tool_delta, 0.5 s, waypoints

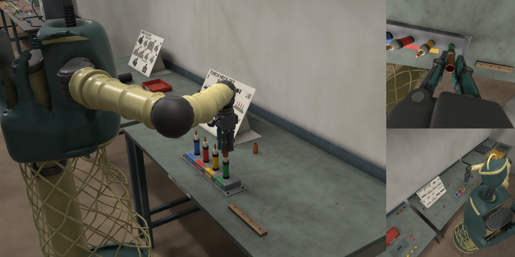R 88 777 1463, 0 100 0, 38 0 -92, 21. Base. Camera 957, -2 43 90, 100 5 0

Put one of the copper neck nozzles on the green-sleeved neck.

R500500505500500500491 B500500499
